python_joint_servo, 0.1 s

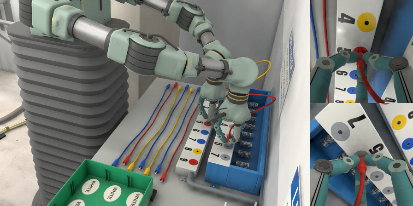R joints 81 14 -96 47 -119 92 72, 648 -146 110, 1 0 -100, -42 91 0, 8, tips 0 -12 145, 11 7 146, -11 4 145. L joints 73 11 -92 70 -133 95 73, 554 31 66, 0 0 -100, 76 65 1, 8, tips 0 11 145, 11 -7 146, -11 -5 145. Torso joints 463. Base. Camera 675 -996 730, -27 81 -52, 94 33 4
right.servo_j([1.414, 0.236, -1.678, 0.821, -2.074, 1.613, 1.248])
right.gripper.move(0.008)
right.move_thumb(0.000, -0.012, 0.145)
right.move_index(0.011, 0.007, 0.146)
right.move_middle(-0.011, 0.004, 0.145)
left.servo_j([1.277, 0.184, -1.605, 1.220, -2.327, 1.664, 1.267])
left.gripper.move(0.008)
left.move_thumb(0.000, 0.011, 0.145)
left.move_index(0.011, -0.007, 0.146)
left.move_middle(-0.011, -0.005, 0.145)
torso.move(0.463)
base.move(0.000, 0.000, 0.000)

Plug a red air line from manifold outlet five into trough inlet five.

right.servo_j([1.413, 0.236, -1.678, 0.818, -2.073, 1.612, 1.246])
right.gripper.move(0.000)
right.move_thumb(0.000, 0.002, 0.138)
right.move_index(-0.006, -0.004, 0.135)
right.move_middle(0.007, -0.006, 0.133)
left.servo_j([1.276, 0.186, -1.605, 1.222, -2.328, 1.664, 1.268])
left.gripper.move(0.000)
left.move_thumb(0.000, -0.002, 0.138)
left.move_index(-0.008, 0.005, 0.134)
left.move_middle(0.008, 0.004, 0.134)
